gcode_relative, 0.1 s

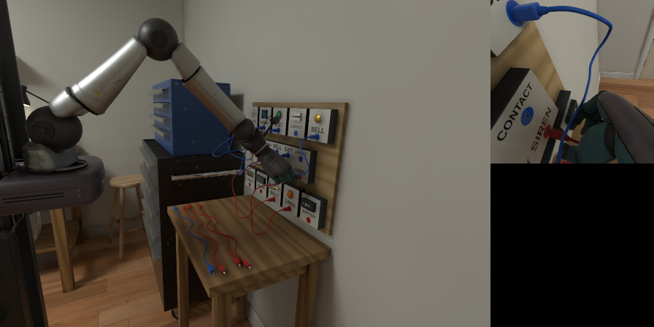R 729 -136 220, 69 18 -70, 0 -97 -25, 11, tips 15 29 125, 15 65 125, 6 43 74, -10 41 66, -21 39 59. Base. Camera 200 -785 456, 46 86 -23, 89 -46 4

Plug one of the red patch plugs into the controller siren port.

G91 G1 X-0.5 Y1.8 Z0.2 A0.0 B0.0 C0.0 S6.0
M100 (thumb) -0.4 6.3 0.1
M100 (index) 0.1 -5.4 0.4
M100 (base) -0.3 -0.1 0.0
